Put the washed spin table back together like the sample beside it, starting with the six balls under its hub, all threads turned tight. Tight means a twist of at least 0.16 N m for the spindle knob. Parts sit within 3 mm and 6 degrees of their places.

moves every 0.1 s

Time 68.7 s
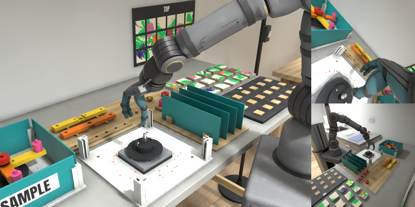C526 R484589423501600500430500572045t513510605i520568606m505568605e575509400

R449499555t500504500i500495500
R448507555t500501500i500499500m500499500
R448512556t501508499i500496499m500497499
R448515556t500501500i500499500m500499500
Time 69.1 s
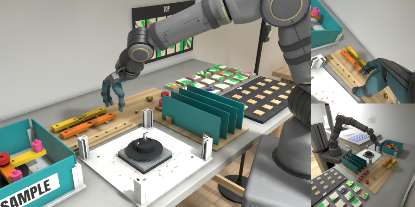C526 R468589440501600500430501572038t513514605i520564605m505564605e559516403

R448517555t500503500i500497500m500497500
R448517555t500499500i500501500m500500501
R451519553
R454521550i500501500m500501500
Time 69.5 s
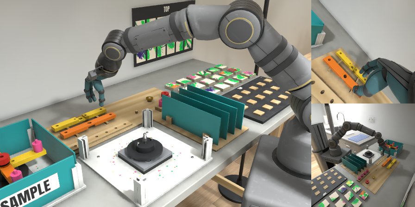C526 R452594457501600500430501572034t513516604i520563605m505563606e543530413

R463523540500501501500
R475524528
R486520516
hold
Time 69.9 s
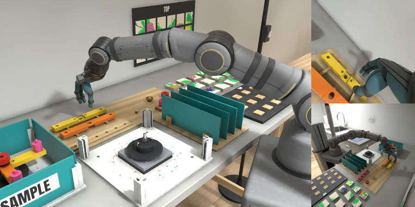C526 R443600467501600500431501572035t513516604i520563605m505563605e535547421

R498505503500500501500
hold
hold
hold
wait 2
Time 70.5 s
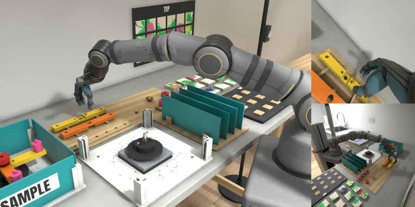C526 R442603468500600500431500572035t513516604i520563605m505563605e534549422

R500510500
R500519500
R500527500
R500527501t500502500i500497500m500497500
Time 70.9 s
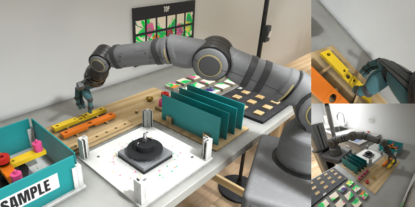C526 R442607468500600500431500572035t513516604i520563605m505563605e534550422

R500519501t500505500i500495500m500495500
R500512501i500495500m500495500
Rt500504500i500495500m500495500
Rt500504500i500495500m500495500
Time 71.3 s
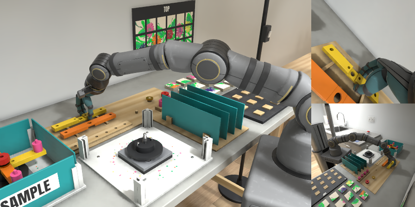C526 R441612468500600500431500572026t513520604i520558605m505558605e533552422

Rt500504500i500495500m500495500
Ri500494500m500495500
Rt500502499i500498499m500498499
Rt500509498i499496499m500496498
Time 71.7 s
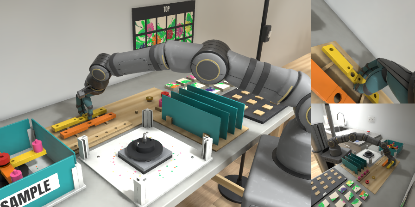C526 R441612468500600500431500572021t513521605i520554606m505554606e533552422

Rt501515496i499494498m500494497
Rt501517495i499493498m500493497
Rt502517495i499492497m499492497
hold
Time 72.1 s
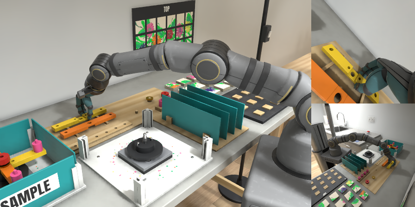C526 R441612468500600500431500572019t513523604i520554605m506554605e533552422

hold
R503488498m500492497
R507478494
R519466483500500501500
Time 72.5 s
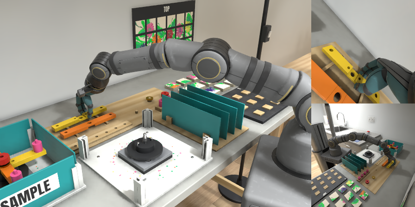C526 R442610468500600500431500572019t513523604i520554605m505554605e534550421

R533463471
R547464459499500501500
R556469452499500501500
R560474449499500501500
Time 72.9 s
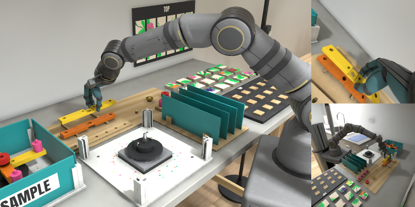C526 R453599457499600500431499572019t513523604i520554605m505554605e544529412

R562477448499500501500
R562477447498500501500
R562478447498500501500
R561478447
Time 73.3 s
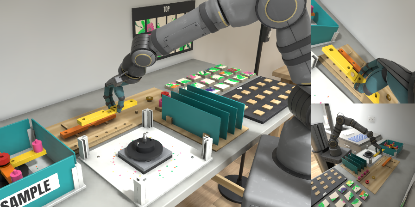C526 R472592440496600499431498572019t513523604i520554605m505554605e563514402

R560482448499500501500
R558491450
R553503455499500501500
R538514467
